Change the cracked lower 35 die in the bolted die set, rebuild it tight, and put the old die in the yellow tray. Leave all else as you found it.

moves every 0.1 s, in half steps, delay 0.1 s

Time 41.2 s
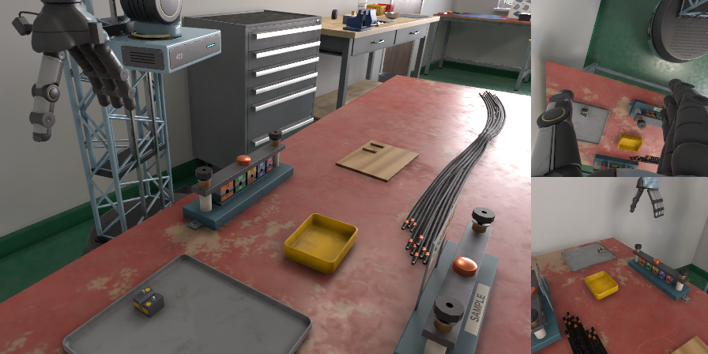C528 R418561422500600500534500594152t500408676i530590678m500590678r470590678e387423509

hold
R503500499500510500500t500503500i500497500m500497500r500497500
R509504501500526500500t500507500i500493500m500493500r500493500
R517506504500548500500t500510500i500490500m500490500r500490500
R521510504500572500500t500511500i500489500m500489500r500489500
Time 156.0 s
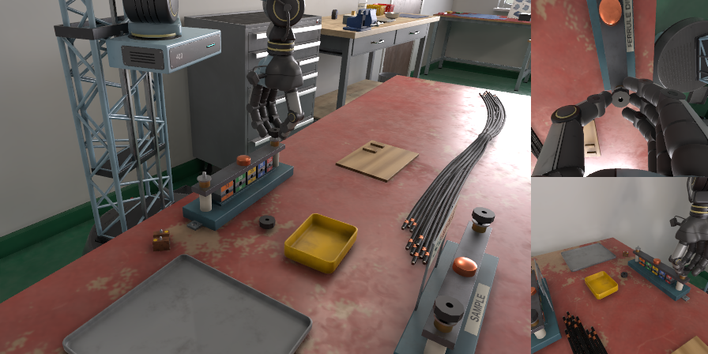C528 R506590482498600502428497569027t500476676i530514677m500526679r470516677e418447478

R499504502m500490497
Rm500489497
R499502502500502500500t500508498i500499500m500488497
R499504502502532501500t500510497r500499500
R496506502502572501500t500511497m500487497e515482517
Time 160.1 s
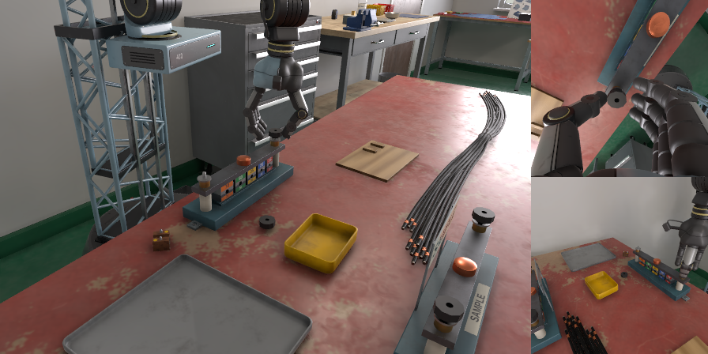C528 R505590483496600500400496503042t500466675i530530678m500531678r470530678e476425538

R500500500500390500500t500500501
R500500500501392498500
R499500502503394499500e458492463
R500500500500394500500
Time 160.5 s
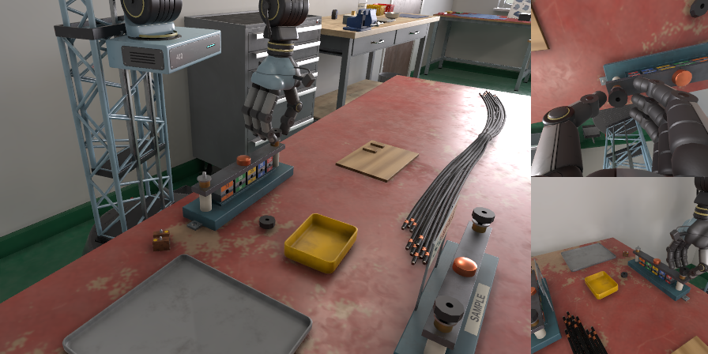C528 R505590483497600497432495427042t500466676i530531678m500531678r470531678e469423532

R500498500500396500500
R502500501500398500500
R500500500503398499500
R500500500503398499500e451502454
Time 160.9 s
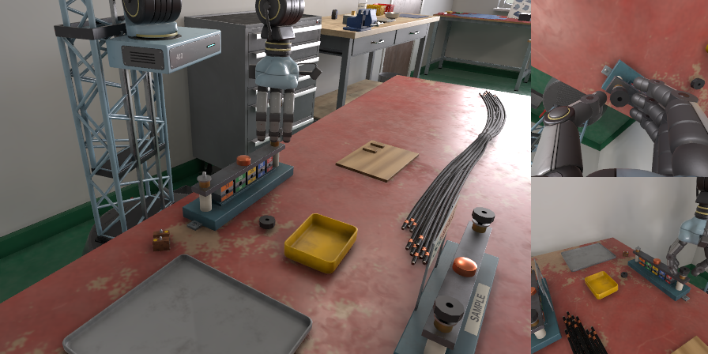C528 R505590483500600495504495400042t500466676i530531678m500531678r470531678e461422525

R500500500500400500500
R500500500500400500500
R501500503503398499500
R498500499503398499500e447514449
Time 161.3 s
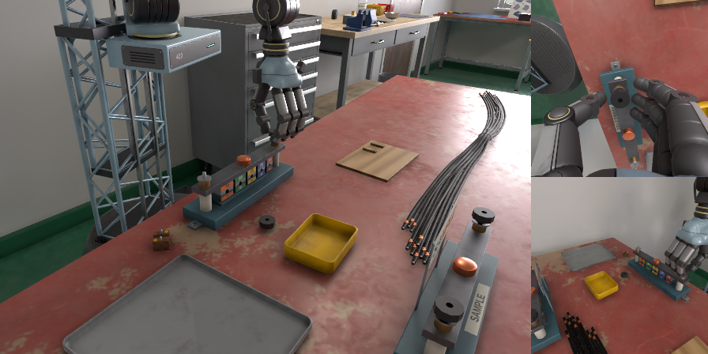C528 R505590483503600496573496432042t500466676i530531678m500531678r470531678e452423516

R498500499500400500500
R500500500500400500500
R502500501500402500500e450522448
R501502498501404498500
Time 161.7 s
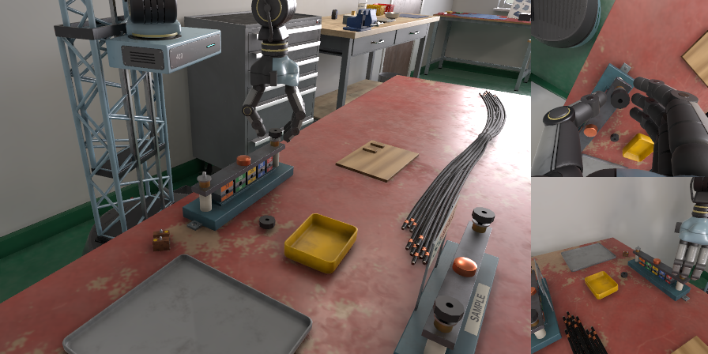C528 R505590483504600500600496503042t500466676i530531678m500531678r470531678e442426507

R500500500501404498500
R500500500500404500500
R500500500500404500500
R500500500500402500500i500499500m500498499
